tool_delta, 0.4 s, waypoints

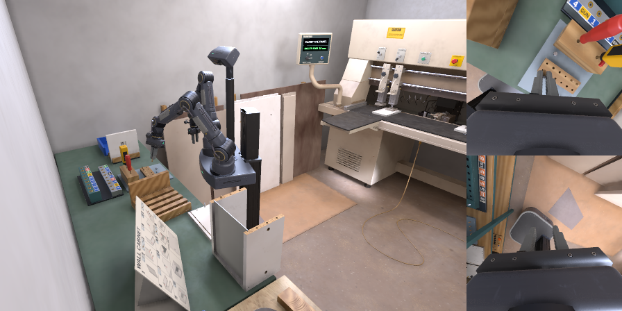R -307 864 2075, 0 100 0, 50 0 87, 34. L -510 772 1600, -22 94 -24, -89 -10 45, 6. Base. Camera 946, 0 43 90, 100 1 0

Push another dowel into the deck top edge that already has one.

R500500500500500500500 L582383444503520513494 B500500500
